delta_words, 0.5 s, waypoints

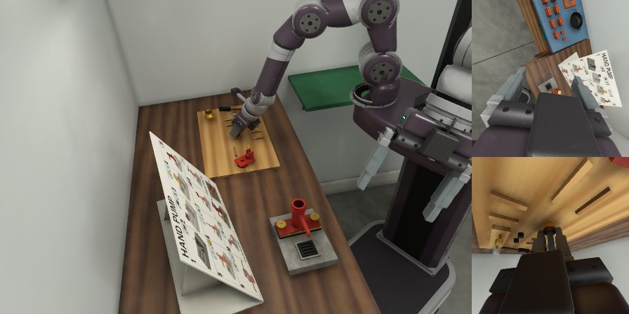R -62 774 1032, -44 84 32, -59 0 -81, 22. L 208 412 364, -42 86 -28, -86 -29 41, 94. Base. Camera 815, -5 66 75, 100 8 0

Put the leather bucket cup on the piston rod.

R right 1 open 10 L right 0 B500500500
